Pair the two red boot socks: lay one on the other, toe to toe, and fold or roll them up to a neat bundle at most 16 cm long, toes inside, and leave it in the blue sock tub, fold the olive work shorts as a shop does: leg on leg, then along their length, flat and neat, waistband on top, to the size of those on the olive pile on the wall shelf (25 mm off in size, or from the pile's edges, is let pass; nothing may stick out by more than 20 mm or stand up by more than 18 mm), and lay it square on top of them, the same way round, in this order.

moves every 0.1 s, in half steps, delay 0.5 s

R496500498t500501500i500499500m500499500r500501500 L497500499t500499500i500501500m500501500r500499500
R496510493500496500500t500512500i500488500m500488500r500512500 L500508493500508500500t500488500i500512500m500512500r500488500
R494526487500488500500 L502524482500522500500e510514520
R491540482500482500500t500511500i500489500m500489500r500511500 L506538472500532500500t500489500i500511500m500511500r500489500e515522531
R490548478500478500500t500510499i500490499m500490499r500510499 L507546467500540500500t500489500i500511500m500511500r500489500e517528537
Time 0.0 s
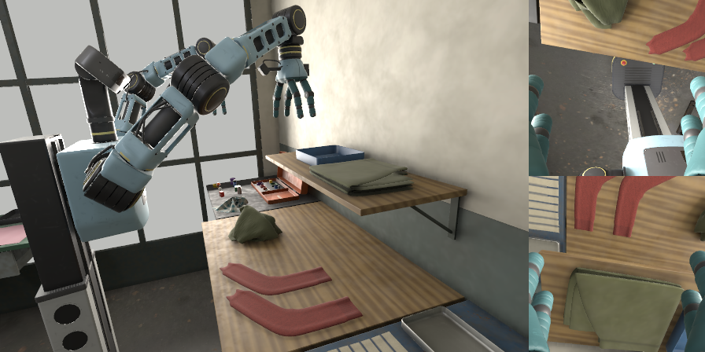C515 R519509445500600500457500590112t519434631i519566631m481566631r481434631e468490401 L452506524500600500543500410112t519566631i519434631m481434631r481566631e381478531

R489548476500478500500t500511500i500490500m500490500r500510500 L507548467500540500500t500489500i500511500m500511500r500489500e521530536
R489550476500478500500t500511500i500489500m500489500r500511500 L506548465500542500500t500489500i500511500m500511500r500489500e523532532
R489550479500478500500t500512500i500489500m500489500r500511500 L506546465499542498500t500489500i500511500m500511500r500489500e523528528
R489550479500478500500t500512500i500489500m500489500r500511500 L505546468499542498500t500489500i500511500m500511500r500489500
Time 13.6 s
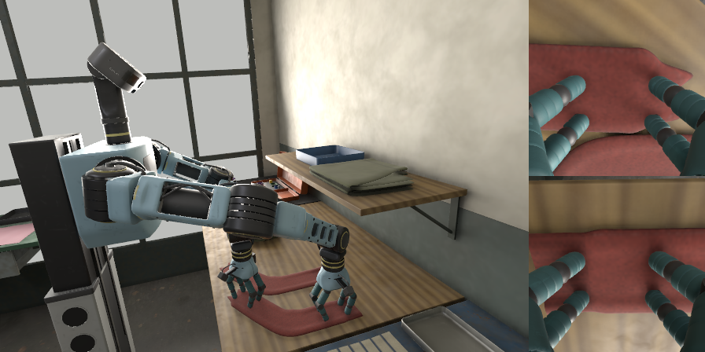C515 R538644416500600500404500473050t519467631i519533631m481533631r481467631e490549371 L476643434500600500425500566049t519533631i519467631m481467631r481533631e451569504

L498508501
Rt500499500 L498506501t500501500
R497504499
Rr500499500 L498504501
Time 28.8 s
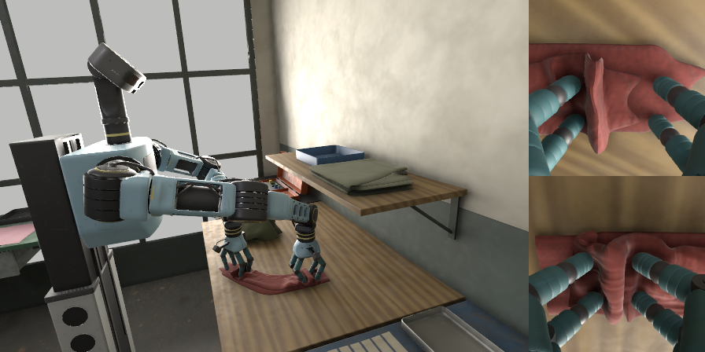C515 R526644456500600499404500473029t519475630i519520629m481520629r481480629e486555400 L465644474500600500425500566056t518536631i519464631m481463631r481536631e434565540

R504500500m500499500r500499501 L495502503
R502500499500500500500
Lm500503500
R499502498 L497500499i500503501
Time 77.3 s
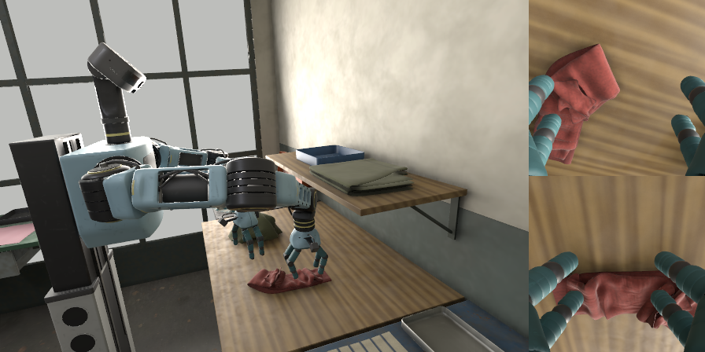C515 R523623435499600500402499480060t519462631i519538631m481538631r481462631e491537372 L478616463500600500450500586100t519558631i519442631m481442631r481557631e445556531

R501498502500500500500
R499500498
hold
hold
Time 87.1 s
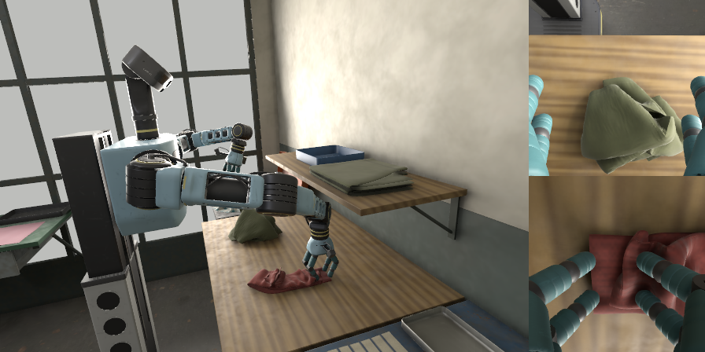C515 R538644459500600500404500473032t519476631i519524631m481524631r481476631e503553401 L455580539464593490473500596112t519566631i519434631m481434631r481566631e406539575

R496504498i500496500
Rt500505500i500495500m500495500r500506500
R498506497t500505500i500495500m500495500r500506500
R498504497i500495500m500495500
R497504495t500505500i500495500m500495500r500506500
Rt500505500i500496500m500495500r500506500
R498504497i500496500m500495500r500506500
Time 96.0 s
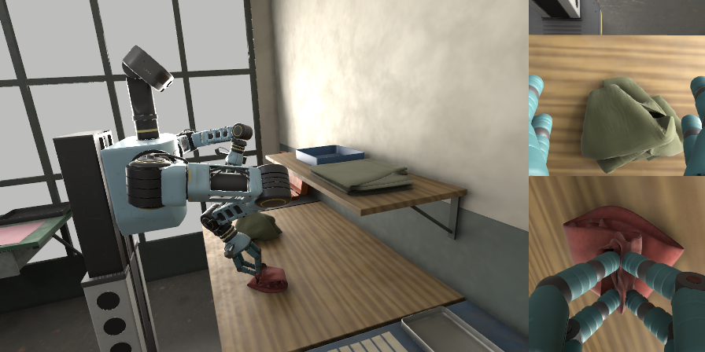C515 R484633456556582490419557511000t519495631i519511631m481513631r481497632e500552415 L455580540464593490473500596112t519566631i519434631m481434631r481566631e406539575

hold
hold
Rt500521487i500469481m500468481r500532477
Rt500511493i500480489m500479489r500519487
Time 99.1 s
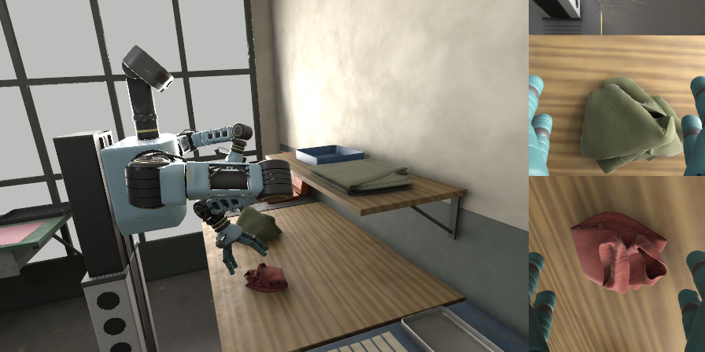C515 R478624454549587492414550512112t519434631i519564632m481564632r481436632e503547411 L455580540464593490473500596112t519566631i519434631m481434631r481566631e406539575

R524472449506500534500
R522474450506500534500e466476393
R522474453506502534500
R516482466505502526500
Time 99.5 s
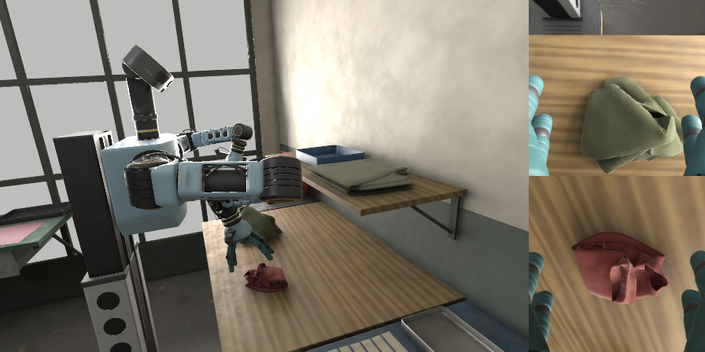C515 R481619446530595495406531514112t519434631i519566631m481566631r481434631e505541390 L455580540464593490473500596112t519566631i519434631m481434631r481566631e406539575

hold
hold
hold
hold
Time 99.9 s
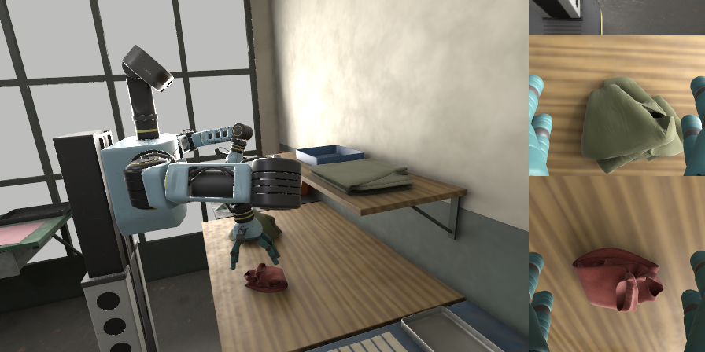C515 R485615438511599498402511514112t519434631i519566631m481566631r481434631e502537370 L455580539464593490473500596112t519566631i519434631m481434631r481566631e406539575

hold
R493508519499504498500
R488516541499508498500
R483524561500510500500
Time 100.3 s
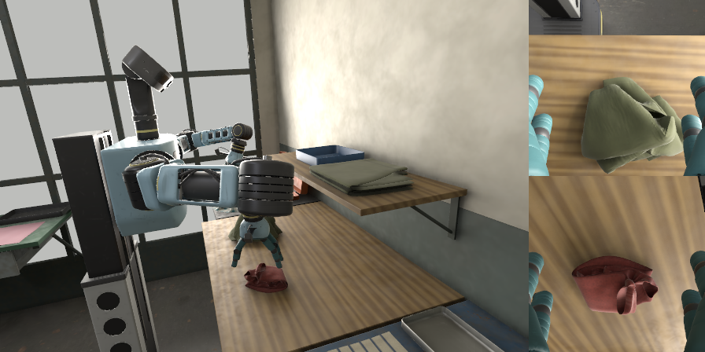C515 R487613434500600501401500515112t519434631i519566631m481566631r481434631e498536362 L455580539464593490473500596112t519566631i519434631m481434631r481566631e406539575

R481526567502512499500
R480528568502512499500
R479526566502512499500
R479526566502512499500
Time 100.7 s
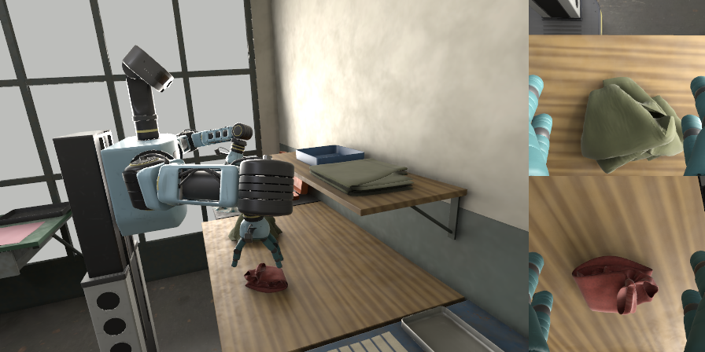C515 R487613435500600500401500516112t519434631i519566631m481566631r481434631e498536362 L455580539464593490473500596112t519566631i519434631m481434631r481566631e406539575

R482528564502512499500e510522577
R484536553e505524566
R487546539500506500500e502526551
R490558521e498532534
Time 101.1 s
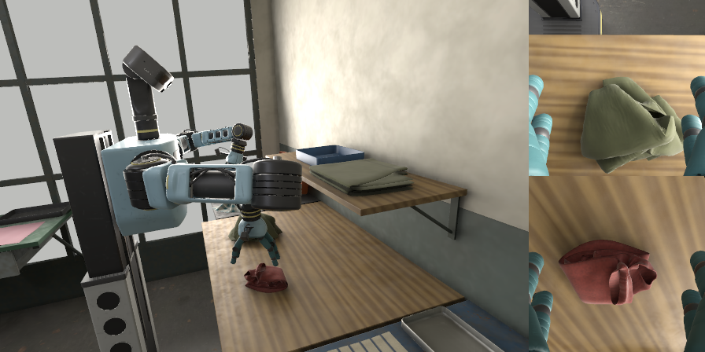C515 R484617445500600500402500522112t519434631i519566631m481566631r481434631e503539375 L455580540464593490473500596112t519566631i519434631m481434631r481566631e406539575

R493562507
R497548499
hold
hold
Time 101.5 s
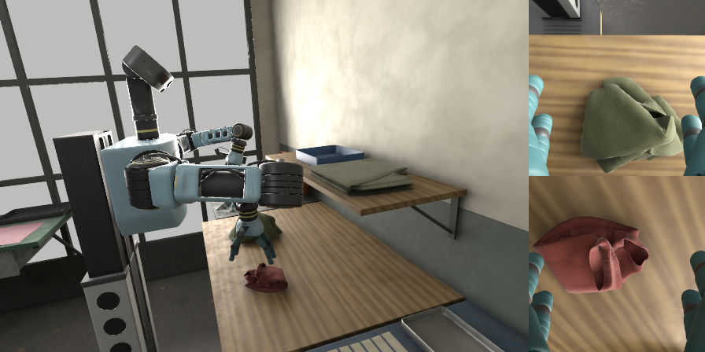C515 R481622456501600499404501528112t519434631i519566631m481566631r481434631e505543388 L455580540464593490473500596112t519566631i519434631m481434631r481566631e406539575

hold
hold
R491500501502502499500
R483500504
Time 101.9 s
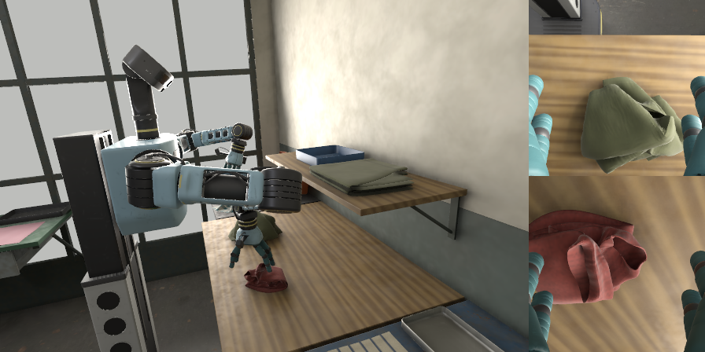C515 R480632459500600499404501530112t519434631i519566631m481566631r481434631e505548393 L455580540464593490473500596112t519566631i519434631m481434631r481566631e406539575

R477500505
R474498505
R473498506501500502500
R473500506
R476500506
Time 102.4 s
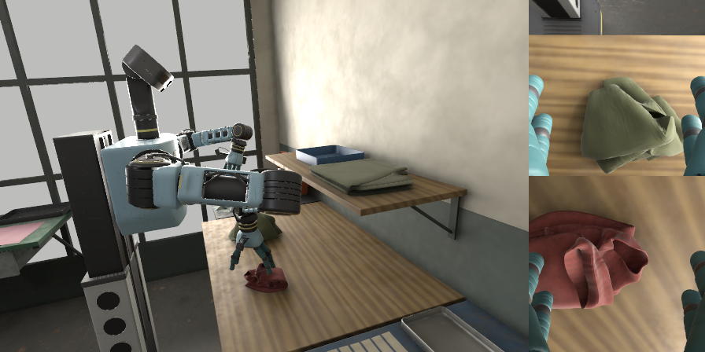C515 R480633459500600499405501530112t519434631i519566631m481566631r481434631e505549393 L455580540464593490473500596112t519566631i519434631m481434631r481566631e406539575

R476500506
R476500506
R474502505
R474502505
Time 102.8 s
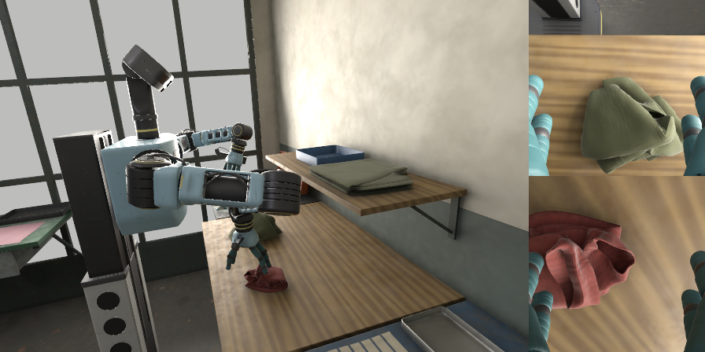C515 R476633460501600500405501530112t519434631i519566631m481566631r481434631e505550395 L455580540464593490473500596112t519566631i519434631m481434631r481566631e406539575

R474502505
R474504505502500499500
R476504506
R476504506
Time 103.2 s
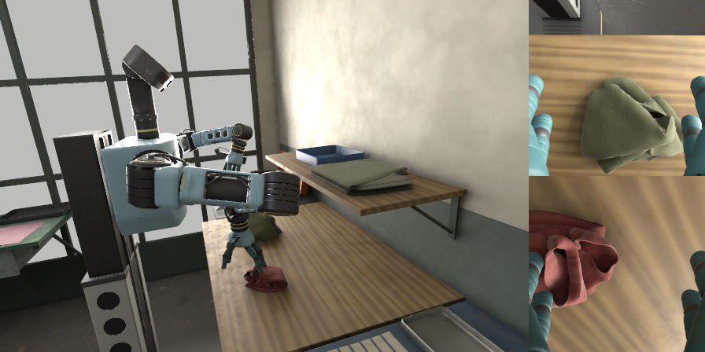C515 R472633461500600500405500530112t519434631i519566631m481566631r481434631e504551397 L455580540464593490473500596112t519566631i519434631m481434631r481566631e406539575

R476504506
R474506505
R477506505
R483504504
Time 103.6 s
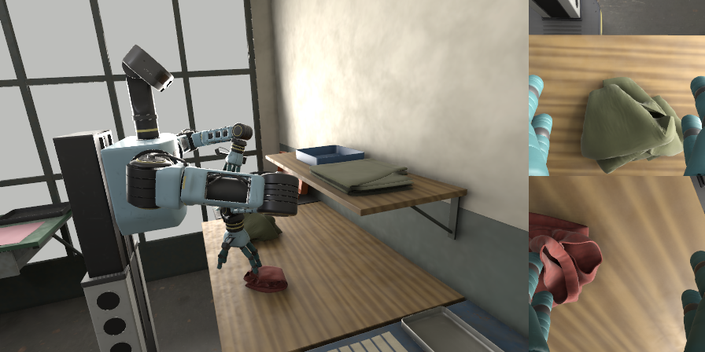C515 R468633462500600500405500530112t519434631i519566631m481566631r481434631e504552400 L455580540464593490473500596112t519566631i519434631m481434631r481566631e406539575

hold
hold
hold
hold
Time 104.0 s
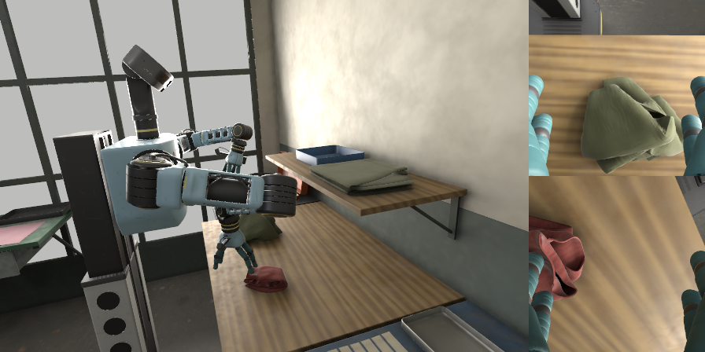C515 R465634464500600501405500530112t519434631i519566631m481566631r481434631e503554403 L455580540464593490473500596112t519566631i519434631m481434631r481566631e406539575

R498472497
R501448494e508468495
R511438483500498500500
R523446469500496500500
R536460453498494501500
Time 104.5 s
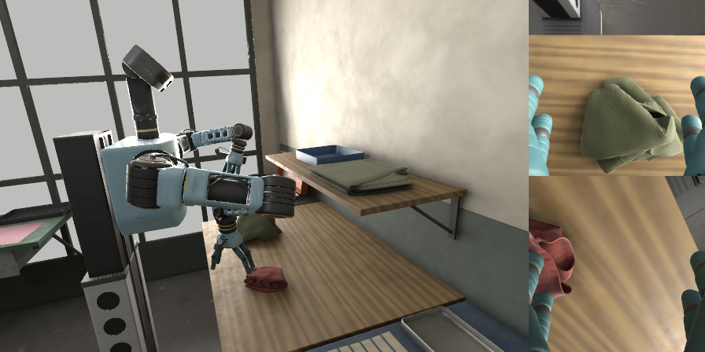C515 R463635464500600501405500530112t519434631i519566631m481566631r481434631e502555404 L455580540464593490473500596112t519566631i519434631m481434631r481566631e406539575

R544468443498494501500
R548474438498492501500
R549474435500492500500
R549476435500492500500
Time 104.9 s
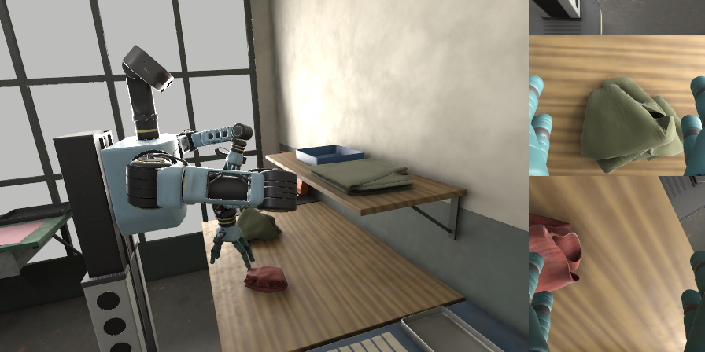C515 R464628463500600501405500530112t519434631i519566631m481566631r481434631e504551403 L455580540464593490473500596112t519566631i519434631m481434631r481566631e406539575

R549476435500492500500
R550476437497492499500
R549476435497492499500e480468422
R549476435497492499500
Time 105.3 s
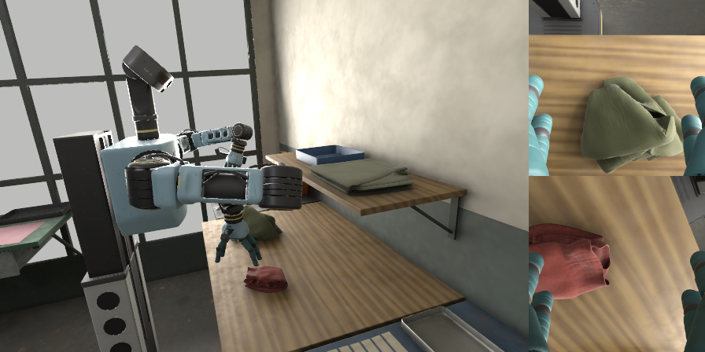C515 R471622455500600501403500526112t519434631i519566631m481566631r481434631e505546391 L455580539464593490473500596112t519566631i519434631m481434631r481566631e406539575

R549476435500492500500
R548476438498492501500
R545476440498492501500
R531484456
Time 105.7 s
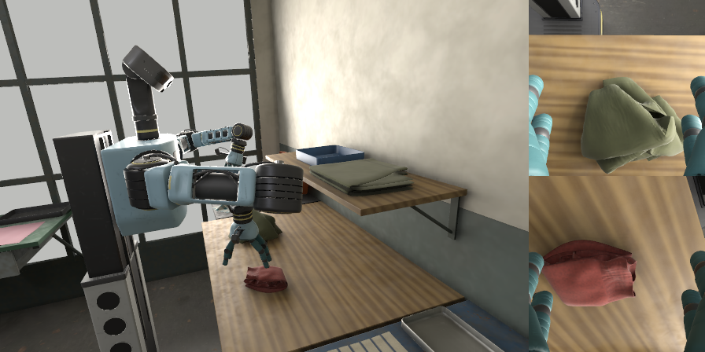C515 R479618444500600501402500522112t519434631i519566631m481566631r481434631e504541377 L455580539464593490473500596112t519566631i519434631m481434631r481566631e406539575

hold
hold
R502498499
hold
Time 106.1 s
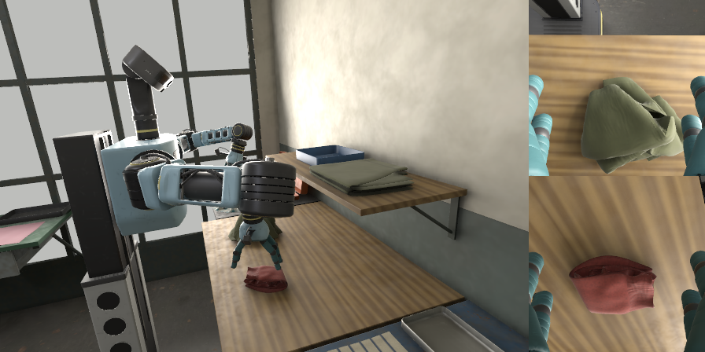C515 R487614434499600501401499517112t519434631i519566631m481566631r481434631e499537363 L455580539464593490473500596112t519566631i519434631m481434631r481566631e406539575

hold
R501498487501504497500 L508510476501502497500
R505494475501508497500 L519520452501506494500
R509492466500512500500 L528530432502508492500
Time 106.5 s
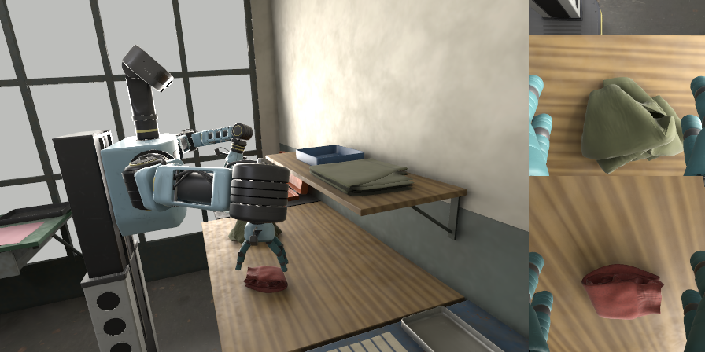C515 R490613430499600500401499515112t519434631i519566631m481566631r481434631e495536357 L455580539464593490473500596112t519566631i519434631m481434631r481566631e406539575

R511492462500514500500 L530530426502508492500
R511492462500514500500 L529532424501508490500
R511492462500516500500 L530532426499508491500
R511492462500516500500 L530532426499508491500
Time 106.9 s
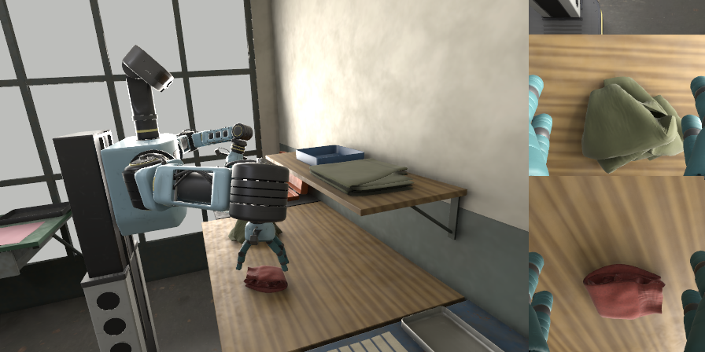C515 R491613429500600500401500516112t519434631i519566631m481566631r481434631e495536357 L456581538464593491474500597112t519566631i519434631m481434631r481566631e406539575

R511492462500516500500 L530532426501508490500
R511492462500514500500 L529532427501508490500
R511490462499514498500 L528532425501508490500
R509490463499514498500 L529530427501508490500e567514471
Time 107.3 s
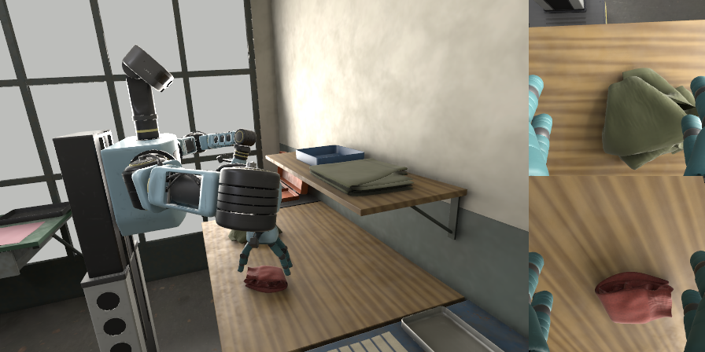C515 R493611423500600500403500524112t519434631i519566631m481566631r481434631e491536351 L461586526468594493478499598112t519566631i519434631m481434631r481566631e416541574

R509490463499514498500 L530532426501508490500
R510492465500514500500 L531532427501508490500
R510492465500514500500 L530532426499508491500
R512492464500514500500 L530534428499510491500
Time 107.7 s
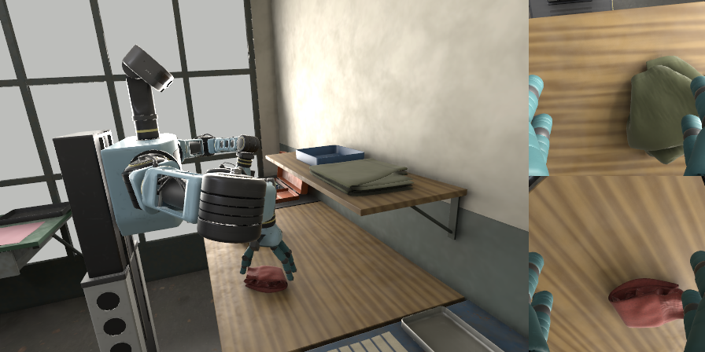C515 R495610417500600500405499532112t519434631i519566631m481566631r481434631e486536344 L467592514472596495483500599112t519566631i519434631m481434631r481566631e427545571

R509490463500514500500 L528536429500512488500
R509490463500514500500 L526538430500512488500
R509490463497516499500 L525540432499514487500
R510490465497516499500 L526540430499514487500
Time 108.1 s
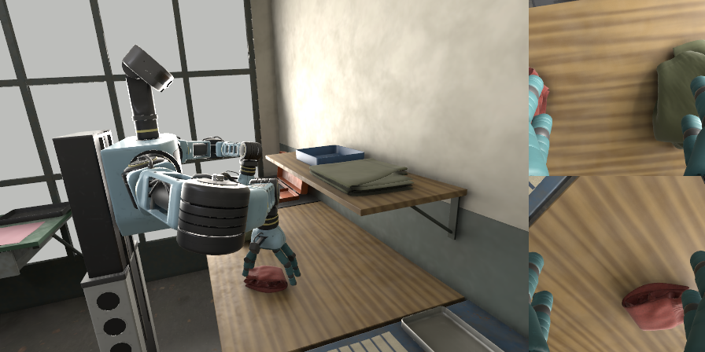C515 R497609411500600500408500540112t519434631i519566631m481566631r481434631e480536339 L472597502477597498488500599112t519566631i519434631m481434631r481566631e439548566

R510490465499516498500 L526540430499514487500
R510492465500514500500 L526540430499514487500
R510492465500514500500 L525540432499514487500
R510492465500514500500 L525540432499514487500e537514443
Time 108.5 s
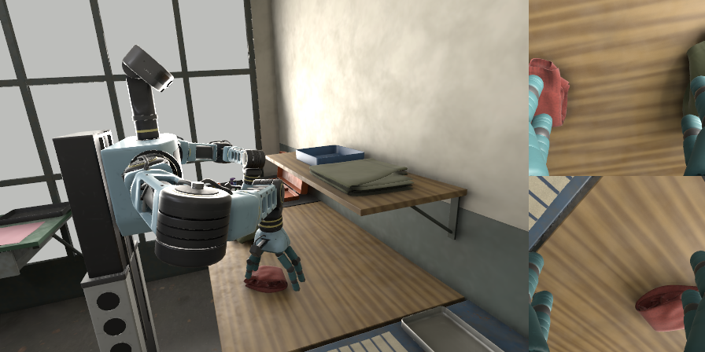C515 R499607405500600501412500547112t519434631i519566631m481566631r481434631e474537335 L477604491481598499494500600112t519566631i519434631m481434631r481566631e449552558

R510490465499514498500 L526540433499514487500
R510490465499514498500 L526542433499514487500
R510490465500514500500 L526542433497514488500
R510490465500514500500 L526542433498512489500
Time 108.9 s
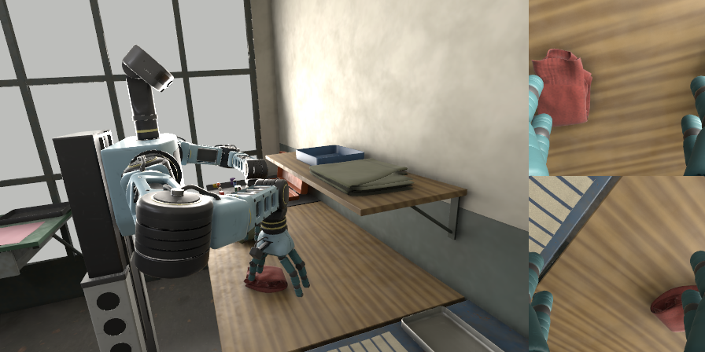C515 R501606399500600500416500554112t519434631i519566631m481566631r481434631e468538332 L482610479488599500502500600112t519566631i519434631m481434631r481566631e456555550

R509490466500514500500 L525544436498512489500
R509490466499516498500 L520552442
R508492468497514499500 L514558452
R506494477498510501500 L508546468
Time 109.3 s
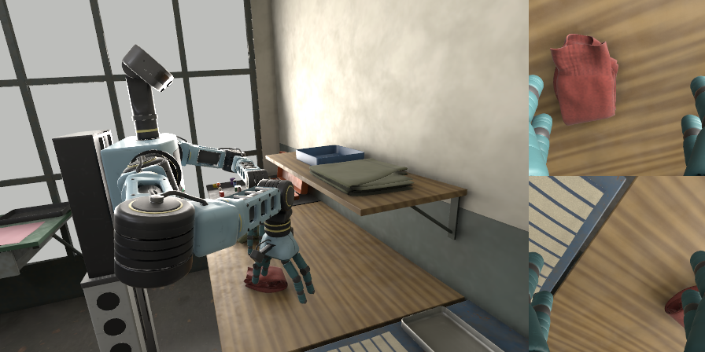C515 R503605393501600500421500561112t519434631i519566631m481566631r481434631e463539329 L487617468495600501510500599112t519566631i519434631m481434631r481566631e462558540

hold
R500498496500502500500
hold
hold
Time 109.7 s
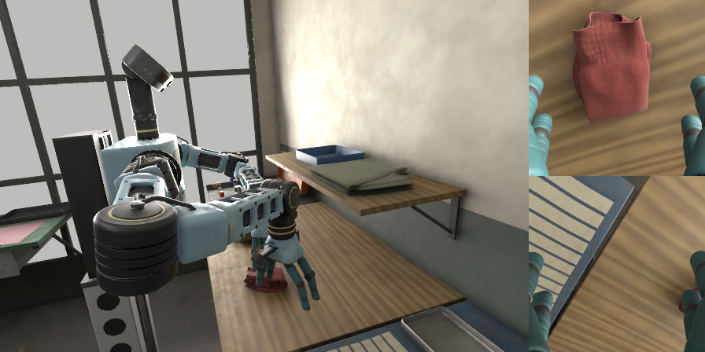C515 R505603387501600500426500567112t519434631i519566631m481566631r481434631e458540328 L491625457499600500516500599112t519566631i519434631m481434631r481566631e466561530

hold
hold
hold
R498498504 L496498505
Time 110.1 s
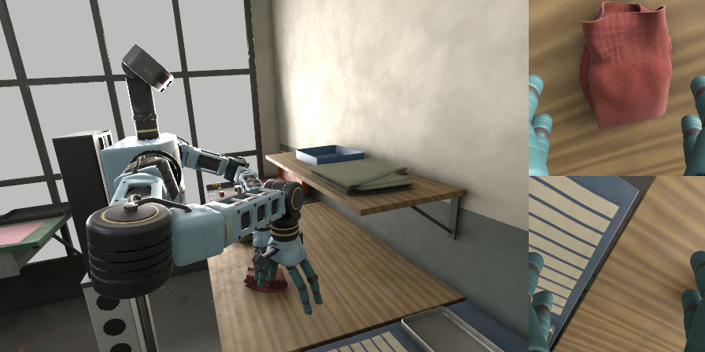C515 R506603385500600500428500570112t519434631i519566631m481566631r481434631e457540327 L492630454500600500517500599112t519566631i519434631m481434631r481566631e466564525

hold
hold
L499500503
hold
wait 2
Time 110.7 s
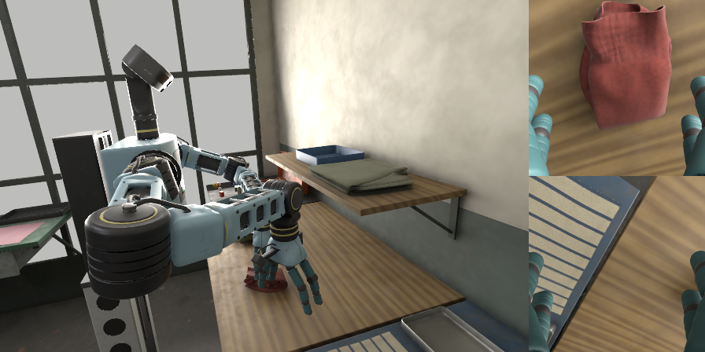C515 R506603385500600500428500570112t519434631i519566631m481566631r481434631e457540327 L492630454500600500517500599112t519566631i519434631m481434631r481566631e466564525

L497512502
L497526502
L498538504
L498542504
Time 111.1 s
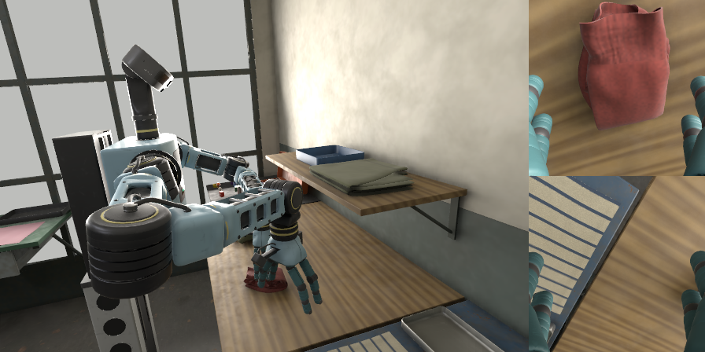C515 R506603385500600500428500570112t519434631i519566631m481566631r481434631e457540327 L492630454500600500517500599112t519566631i519434631m481434631r481566631e466564526

L498542504
L498542504
L497542502
L497540502
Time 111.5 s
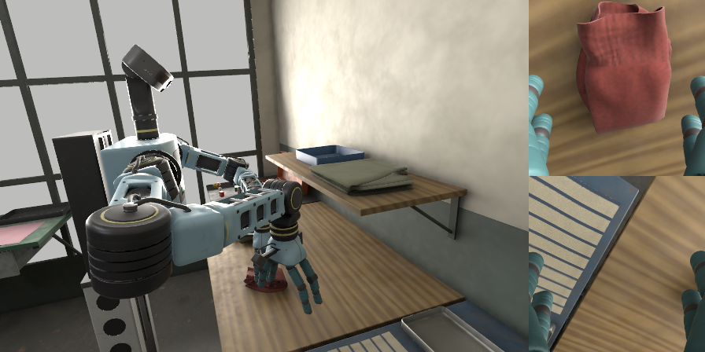C515 R506603385500600500428500570112t519434631i519566631m481566631r481434631e457540327 L492632454500600500517500599112t519566631i519434631m481434631r481566631e466565525

L498528501
hold
hold
hold
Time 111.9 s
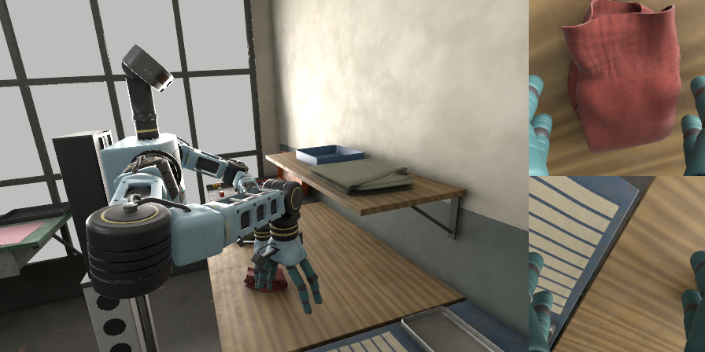C515 R506603385500600500428500570112t519434631i519566631m481566631r481434631e457540327 L492640455500600500517500599112t519566631i519434631m481434631r481566631e465568525

hold
Lt500488500i500512500m500512500r500488500
hold
Lt500489500i500512500m500511500
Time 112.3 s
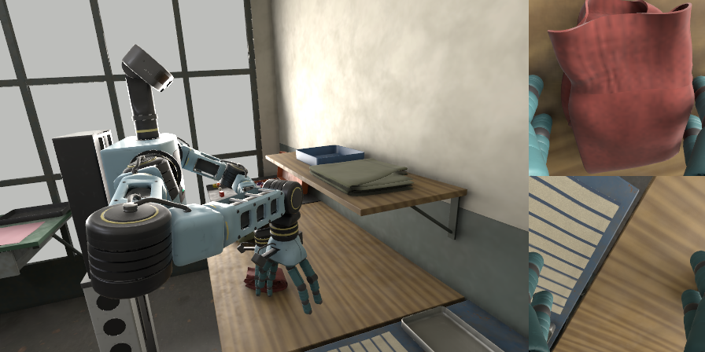C515 R506603385500600500428500570112t519434631i519566631m481566631r481434631e457540327 L492644455500600500517500599112t519566631i519434631m481434631r481566631e464570523

Lt500490499i500511499m500510499r500490499
Lt500489500i500511500m500511500r500490500
L497500502t500489500i500511500m500511500r500489500
Lt500488500i500512500m500512500r500489500
L497502502t500489500i500512500m500511500r500489500
L498502501t500489500i500512500m500511500r500489500
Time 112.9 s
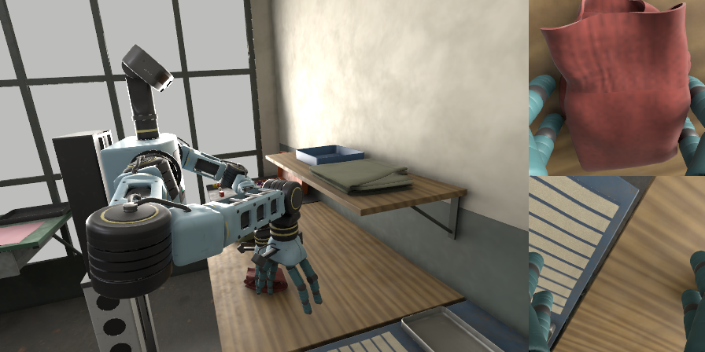C515 R506603385500600500428500570112t519434631i519566631m481566631r481434631e457540327 L492644455500600500517500599094t519555631i519445631m481445631r481556632e464570523

Lt500494500i500511500m500512500r500489500
Lt500495500i500505500m500506500r500490500
Lt500496500i500505500m500505500r500495500
Lt500499500i500501500m500501500r500499500
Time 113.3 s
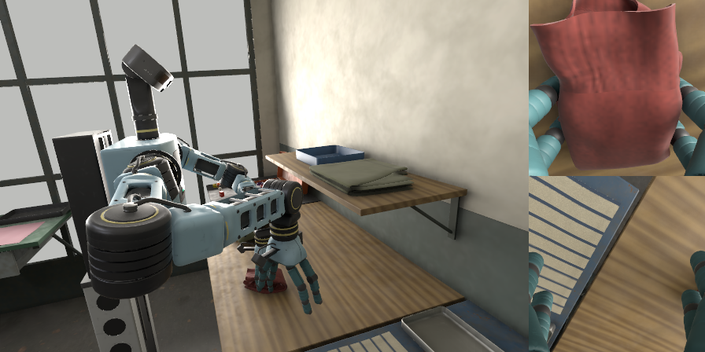C515 R506603385500600500428500570112t519434631i519566631m481566631r481434631e457540327 L492644455500600500517500599070t519542631i519456631m481456631r481545631e464570524

Lt500491498i500515497m500515497r500487497
L498502501502500499500t500483495i500527492m500528492r500474492
L498500501t500479494i500533489m500533489r500468489
Lt500486496i500521493m500521493r500479493
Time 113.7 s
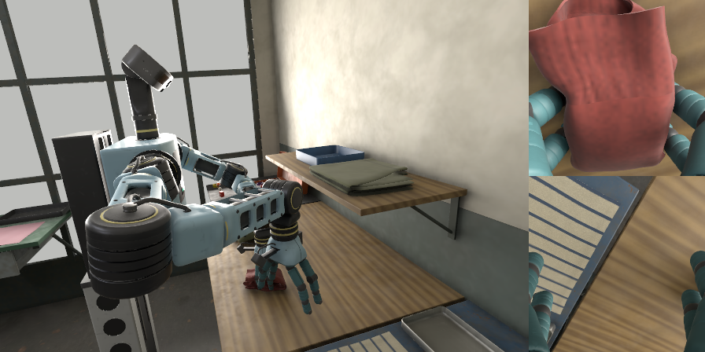C515 R506603385500600500428500570112t519434631i519566631m481566631r481434631e457540327 L492644455500600500517500599050t519533631i519467631m481466631r481534632e464570524

L498498501t500494500i500507499m500508499r500492499
Lt500497501i500501502m500503501r500496501
L498500501t500499501i500499502m500501501r500499501
L498502501t500499501i500499502m500501501r500499501
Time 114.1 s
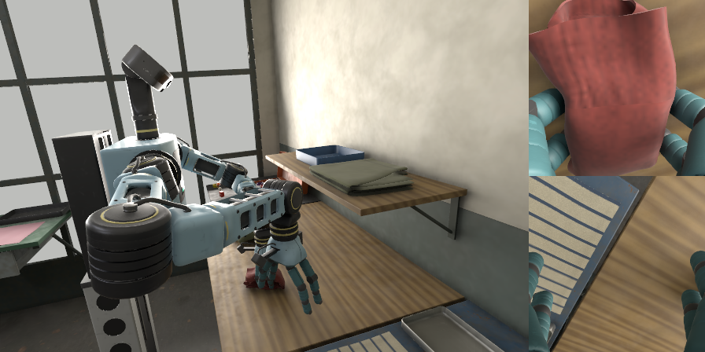C515 R506603385500600500428500570112t519434631i519566631m481566631r481434631e457540327 L492644455500600500517500599031t519525630i519477630m481476630r481524630e464570524

Lt500500501i500499501m500500501r500500501
Li500499501m500500501r500501501
Lm500500501
Li500499500
L497502502r500501500
L497500502t500500501i500499500m500499500
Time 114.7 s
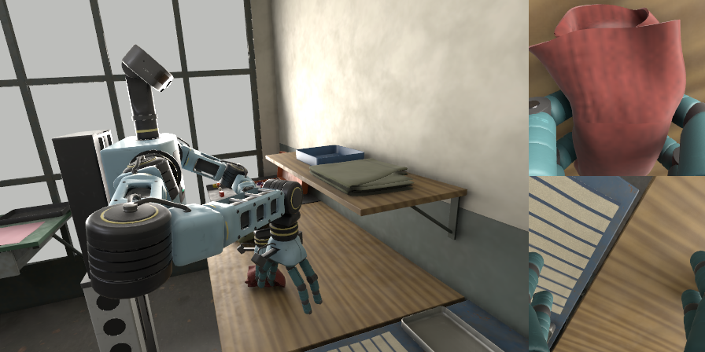C515 R506603385500600500428500570112t519434631i519566631m481566631r481434631e457540327 L492644455500600500517500599015t519517630i519485630m481483630r481516630e464570523

hold
hold
hold
hold
hold
Li500500501r500500501
hold
hold
Li500501500m500501500
L499500503
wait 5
L498490504
L496482505
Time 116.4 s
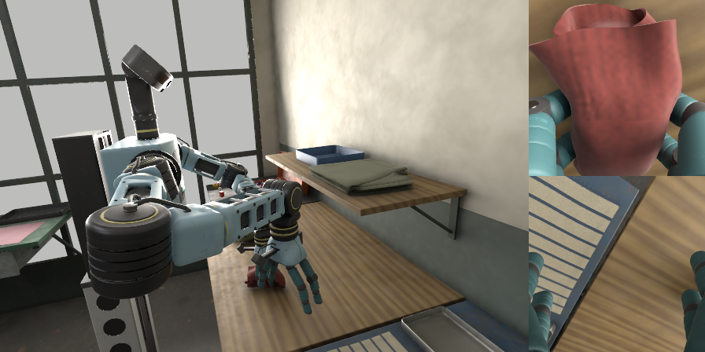C515 R506603385500600500428500570112t519434631i519566631m481566631r481434631e457540327 L492644455500600500517500599019t519517631i519482631m481481631r481518631e464570523

L497472507
L496470505
L497468507498500501500
L497468509
L498468511
L498470511
L497470509
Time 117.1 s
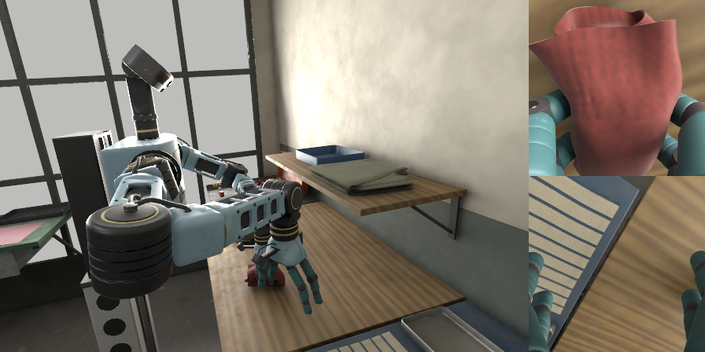C515 R506603385500600500428500570112t519434631i519566631m481566631r481434631e457540327 L492642456500600500517500599019t519518631i519482631m481481631r481518631e464569525

L497470509
L498468511
L499470510
L498478508
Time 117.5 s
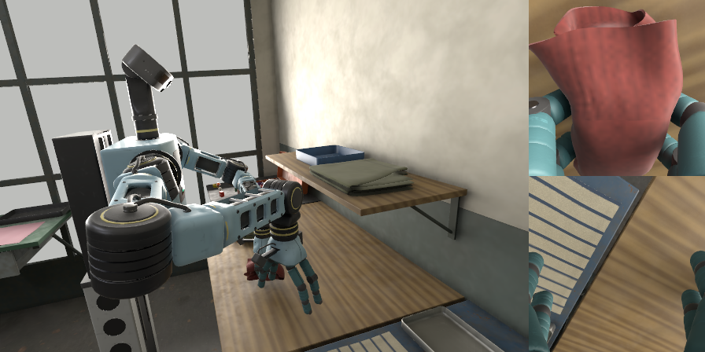C515 R506603385500600500428500570112t519434631i519566631m481566631r481434631e457540327 L492637457500600500517500599019t519518631i519482631m481481631r481518631e464567527

hold
hold
hold
hold
